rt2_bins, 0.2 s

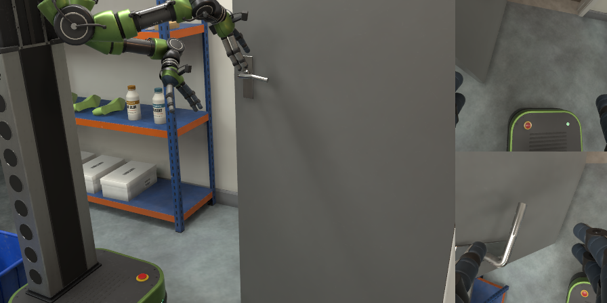R 527 291 1104, 33 39 -86, 27 -91 -31, 89, tips 0 -56 151, 12 51 152, -12 50 153. L 306 277 916, 52 -19 -83, -6 -98 19, 126, tips 0 75 145, 12 -74 147, -12 -74 147. Camera 1183 -1033 1342, -45 82 -35, 88 47 -3

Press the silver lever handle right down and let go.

0 114 106 129 128 128 128 0 128 126 127 128 132 126 128 133 126 128 128 128 128 128 128 0 128 128 128 128 128 128 128 128 128
